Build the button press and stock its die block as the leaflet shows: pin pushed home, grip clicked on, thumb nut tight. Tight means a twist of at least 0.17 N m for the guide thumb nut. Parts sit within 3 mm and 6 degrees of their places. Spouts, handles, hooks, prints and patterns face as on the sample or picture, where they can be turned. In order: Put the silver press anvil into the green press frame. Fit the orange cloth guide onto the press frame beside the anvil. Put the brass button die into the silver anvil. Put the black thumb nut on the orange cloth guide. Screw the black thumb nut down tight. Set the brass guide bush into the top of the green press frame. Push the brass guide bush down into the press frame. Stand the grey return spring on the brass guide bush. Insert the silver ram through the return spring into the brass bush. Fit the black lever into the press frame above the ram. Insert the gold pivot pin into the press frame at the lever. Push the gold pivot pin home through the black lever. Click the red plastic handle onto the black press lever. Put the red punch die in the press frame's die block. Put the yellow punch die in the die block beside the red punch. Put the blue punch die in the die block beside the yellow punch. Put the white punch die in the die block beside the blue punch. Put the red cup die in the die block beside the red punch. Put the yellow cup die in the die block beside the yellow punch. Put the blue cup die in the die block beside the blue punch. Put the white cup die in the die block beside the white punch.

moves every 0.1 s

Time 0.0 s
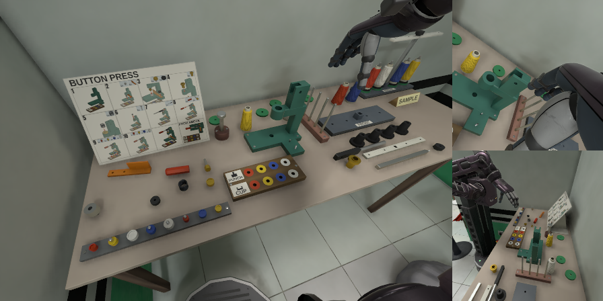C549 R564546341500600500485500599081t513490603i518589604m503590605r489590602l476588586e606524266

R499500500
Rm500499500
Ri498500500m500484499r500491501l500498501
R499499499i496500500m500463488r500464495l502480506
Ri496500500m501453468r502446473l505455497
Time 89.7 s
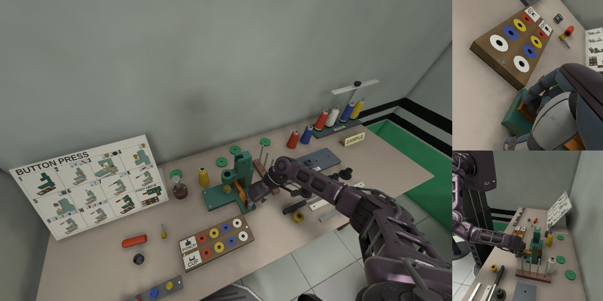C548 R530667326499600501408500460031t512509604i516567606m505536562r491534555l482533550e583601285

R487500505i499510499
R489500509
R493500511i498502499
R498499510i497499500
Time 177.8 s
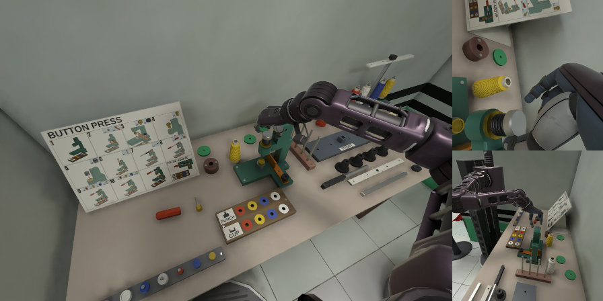C549 R534600352514594530409500542031t513509605i513569606m505536559r492535551l482533547e600560288

R493492462499489501500m500500503
R492496455498487501500r500500502
R492499456498487500500r500500502l501500501
R493500462498489500500e511494485
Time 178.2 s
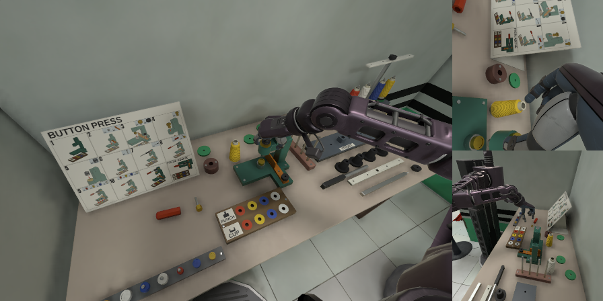C549 R531598336508595530404500527031t513509605i513569606m505536562r492534553l482533549e605559282

R494500471498492500500e507496489
R496500480499495500500r500500501l500500501e505498492
R498500490499497500500
hold
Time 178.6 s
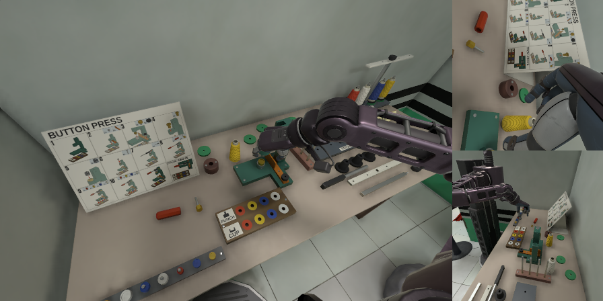C549 R530598327505595530402500518031t513509605i513569606m505536562r492534555l482533550e607558279

Rr500499501
hold
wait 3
R498500500
hold
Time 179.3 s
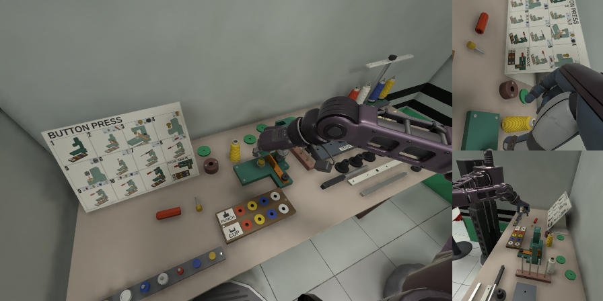C549 R530598327505596529402500518031t513509605i513569606m505536562r492533556l482533550e607558279

R499500500
hold
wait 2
B500498501
B500494503
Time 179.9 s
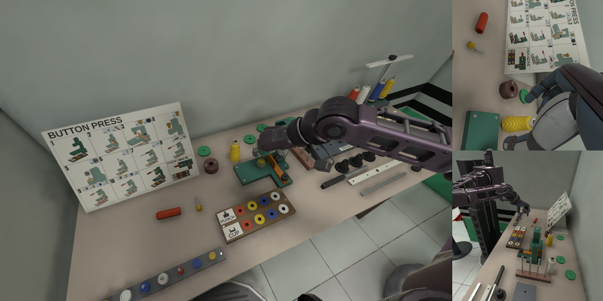C549 R530598327505596529402500518031t513509605i513569606m505536562r492533556l482533550e607558279

B500488507
B500481511
B501474515
B501468518
